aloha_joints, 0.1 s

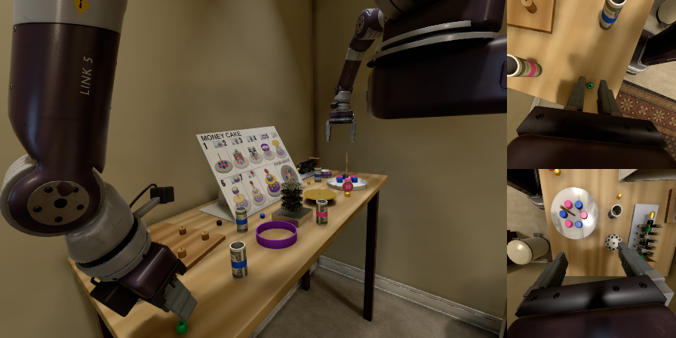R joints 43 51 17 73 11 50 29, 405 -462 987, -3 24 -97, 99 16 1, 94. L joints 57 67 22 74 28 40 19, 303 442 849, 8 -44 -90, -98 -20 1, 26. Torso joints 848. Base. Camera 26 567 1097, 65 -73 -21, -76 -65 -7
[1.000, 1.173, 0.385, 1.294, 0.488, 0.698, 0.331, 0.28, 0.749, 0.896, 0.302, 1.276, 0.201, 0.867, 0.514, 1.00, 0.848, 0.000, 0.000, 0.000]

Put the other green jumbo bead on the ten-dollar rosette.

[0.988, 1.230, 0.394, 1.255, 0.514, 0.671, 0.314, 0.28, 0.749, 0.895, 0.303, 1.277, 0.201, 0.866, 0.514, 1.00, 0.848, 0.000, 0.000, 0.000]
